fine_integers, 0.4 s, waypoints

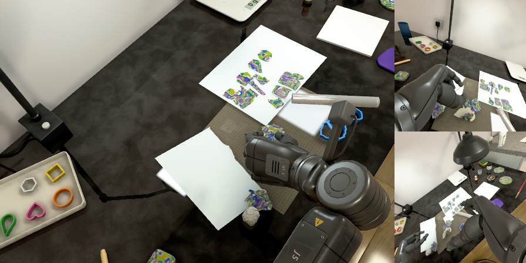R 480 -57 314, 16 76 -63, 88 -40 -25, 96, tips 15 -12 123, 21 106 124, 4 106 125, -13 107 122, -28 104 102. L 514 196 158, 60 -43 -67, -55 -83 5, 10, tips 15 -28 124, 16 -62 124, 6 -44 73, -10 -40 66, -21 -39 59. Camera 253 416 713, 51 -17 -85, -43 -90 -8
48040,-5651,31406,-20615,-11675,-7545,9600,1493,-1202,12307,2112,10563,12425,394,10631,12533,-1255,10666,12163,-2815,10434,10224,51427,19567,15788,25439,-7330,11058,974,1522,-2821,12359,1615,-6224,12441,612,-4366,7309,-992,-4008,6551,-2132,-3924,5931

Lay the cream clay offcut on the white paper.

48068,-5677,31406,-20610,-11684,-7555,9600,1492,-1200,12307,2112,10562,12425,393,10631,12533,-1256,10666,12164,-2816,10434,10224,51745,13366,5063,25483,-8851,10482,1413,1473,-2606,12417,1444,-6683,12500,612,-4363,7478,-973,-4011,6573,-2127,-3945,5972
